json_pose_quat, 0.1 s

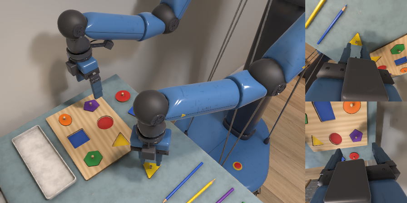R 583 -260 886, 0 0 -100, 0 -100 0, 94. L 590 54 843, 0 0 -100, 65 -76 0, 32. Camera 810 312 1477, -43 -49 -76, -75 66 0
{"right": {"position": [0.583, -0.260, 0.886], "rotation": [0.000, -1.000, 0.000, 0.000], "gripper": 0.094}, "left": {"position": [0.590, 0.054, 0.843], "rotation": [0.002, 0.939, 0.344, -0.001], "gripper": 0.032}}

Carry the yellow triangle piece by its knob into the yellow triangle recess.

{"left": {"position": [0.590, 0.054, 0.820]}}
